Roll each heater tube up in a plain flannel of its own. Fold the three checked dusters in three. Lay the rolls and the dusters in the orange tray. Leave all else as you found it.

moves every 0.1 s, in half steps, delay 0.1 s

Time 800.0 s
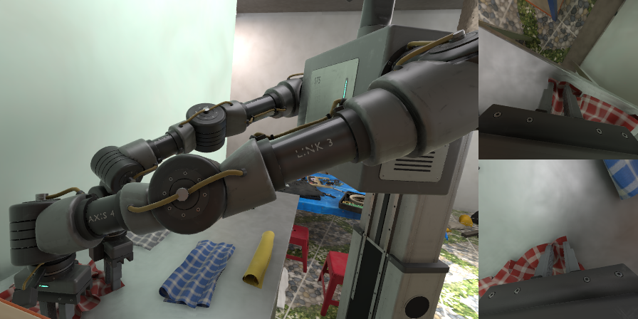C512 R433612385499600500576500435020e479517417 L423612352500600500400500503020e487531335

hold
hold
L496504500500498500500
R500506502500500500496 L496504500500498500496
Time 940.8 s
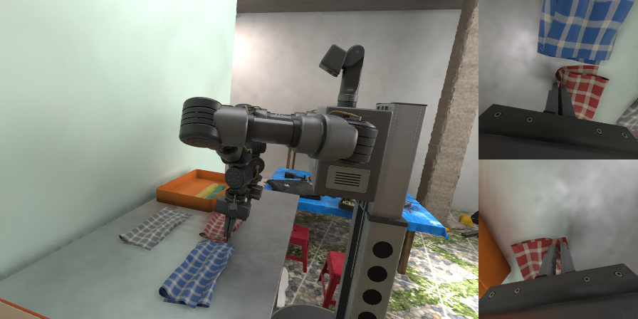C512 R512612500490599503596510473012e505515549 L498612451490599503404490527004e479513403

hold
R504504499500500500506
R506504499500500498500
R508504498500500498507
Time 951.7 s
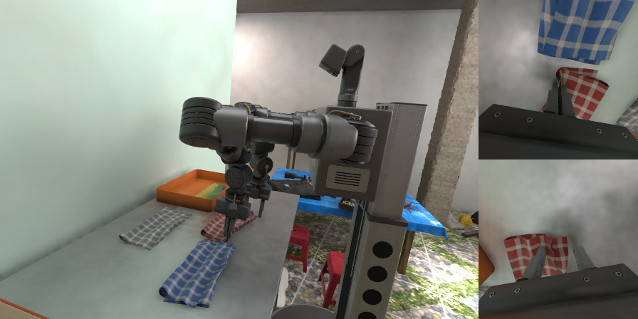C512 R522611495494600502596506473050e505514543 L498612451490599503404490527004e479513403

R500510500
R500508500
R500506500
hold
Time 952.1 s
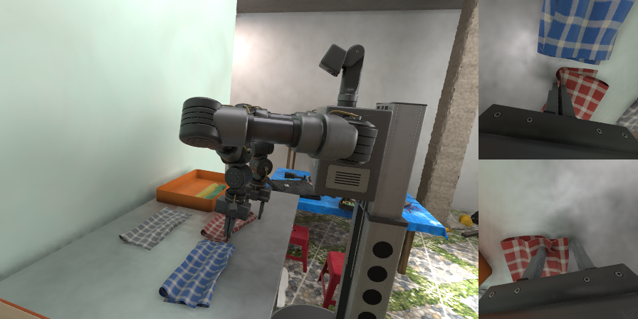C512 R522612495494600502596506473050e505515543 L498612451490599503404490527004e479513403

R500504500
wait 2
R500504500500500502496
R500504500500500502492
hold
R498506500500500502500
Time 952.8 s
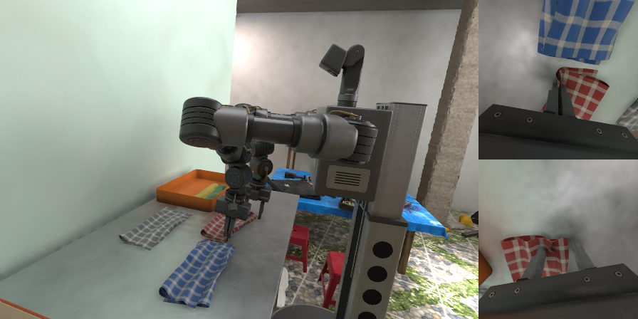C512 R522612495494600502596507473043e505515542 L498612451490599503404490527004e479513403

R496504501500500502496
R494504501501500504493
R492504502
R493504504500502502495
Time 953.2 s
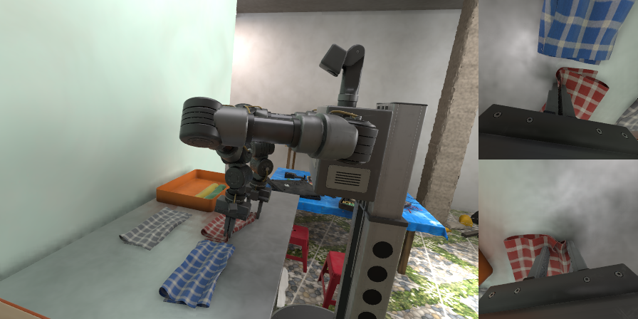C512 R521612495492600502596508473036e505515542 L498612451490599503404490527004e479513403

R491504504500502502500
R493504504501500504495
R493504504
R494504501501500504496
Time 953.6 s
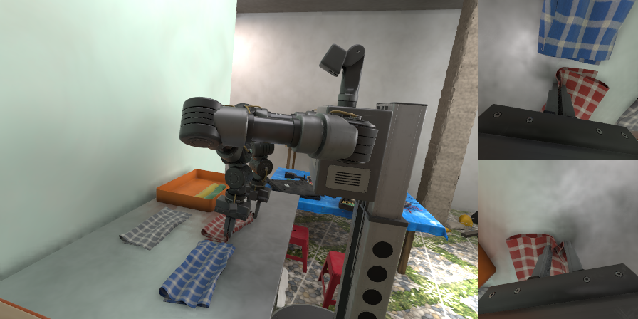C512 R520612495491600502596510473026e505515542 L498612451490599503404490527004e479513403

R493504504501500504500
R492504502501500504495
R491504504
R492504502501500504495
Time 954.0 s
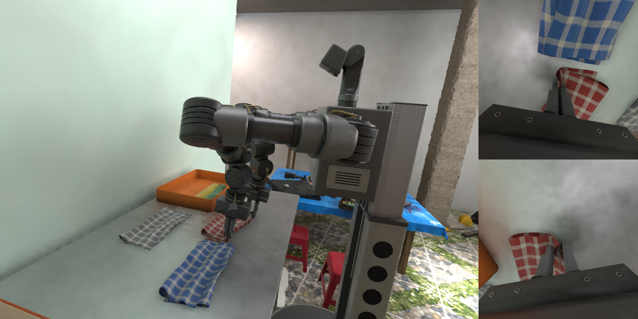C512 R519612495488599503596512473018e505514541 L498612451490599503404489527004e479513403

R493504504
R495504503500500502496
R495504503
R495504503500500500497
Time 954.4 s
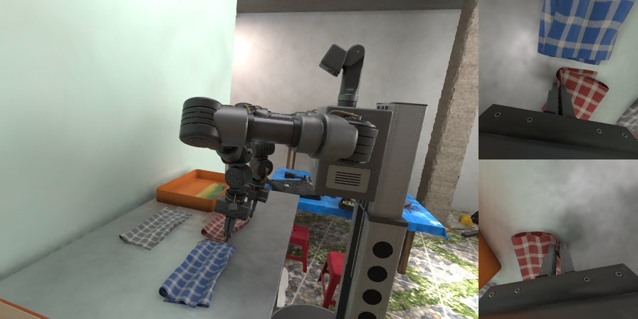C512 R518612496487599503595514473009e505514541 L498612451490599503404490527004e479513403

R495504503
R495504503500500500497
hold
R496504501
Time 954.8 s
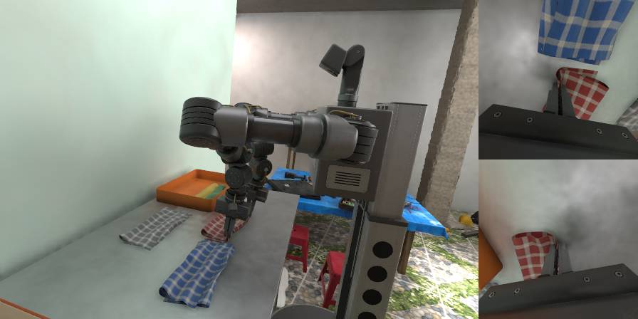C512 R517612496486599503595514473004e505514542 L498612451490599503404490527004e479513403

R496502501
hold
hold
hold
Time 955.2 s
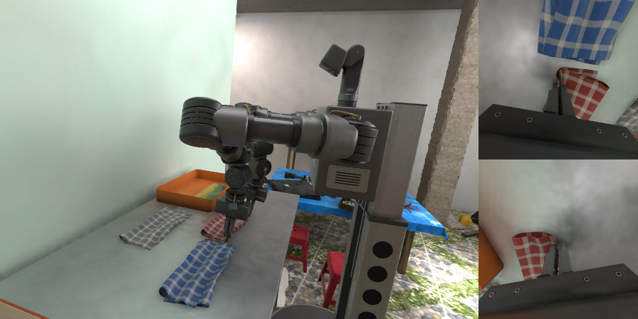C512 R516612496486599503595514473004e505514542 L498612451490599503404490527004e479513403

R500500502
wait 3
R498496500 L500496500
R496492501500502500500 L498490502
R494484501 L497484503500502502500e501478504
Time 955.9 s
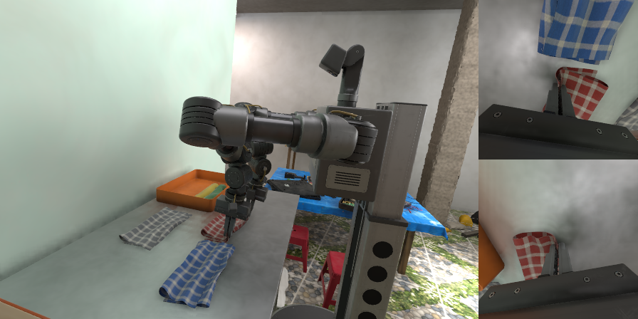C512 R516611496486599503595514473004e505514542 L498611451490599503404490527003e479513403

R495476503500502500500 L496476501500504502500
R493468504500504500500e503466505 L496468501501504504500
R493466504e506450499 L495466503
R488464502e508438498 L493464504501502504500
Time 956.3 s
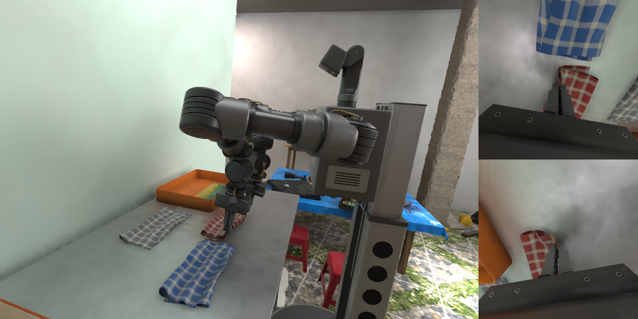C512 R515606497486599504595514471004e505509543 L497606451488599504405487529003e479508403

R488464502e509450502 L493466504
R487464505 L491464504501502504500
R483462508 L487460505501500504500
R477456509501500504500 L483456506501498504500
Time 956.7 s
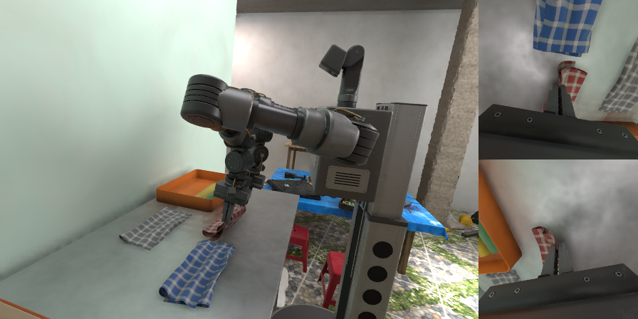C512 R511597498486599504595514471004e507497545 L495597452485599504406485530003e481499403

R475454509 L479454507501498504500
R473452508503498505500 L479452507501498504500
R471452508503498505500 L477452507501498506500
R473458508501498506500 L479458507501498506500
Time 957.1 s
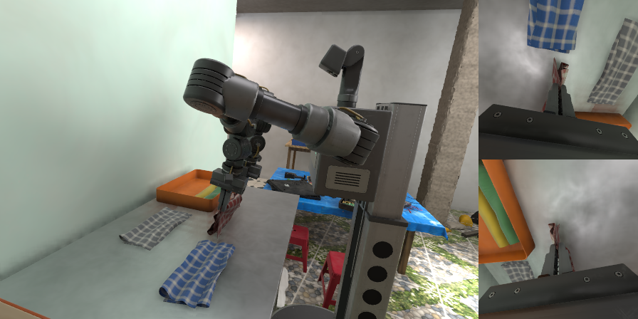C512 R506587500483598505594518472004e510488548 L490587454482598505406482528003e483491401

R477462507501498504500 L481464506501498504500
R483472506501498504500 L487472505500498502500
R488482502 L490480502500498502500
R494492501500498502500 L496492501
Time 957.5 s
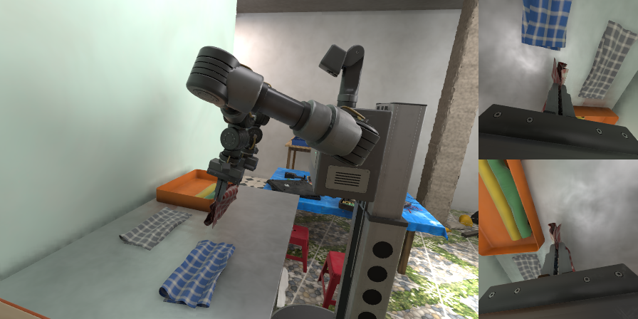C512 R502581501480598505594520473004e512484550 L487581455480598505406480527003e485487400

L498498500
hold
hold
hold
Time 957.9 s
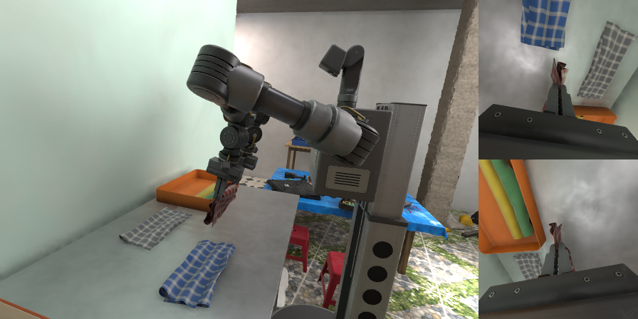C512 R501580501480598505594521474004e512484550 L487580455480598505406479526003e485486400

hold
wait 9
R491494504 L493494504500500502500
R479486508500498502500e506486507 L483486508501498504500
R464478516501496504500e509480514 L472478512501496506500
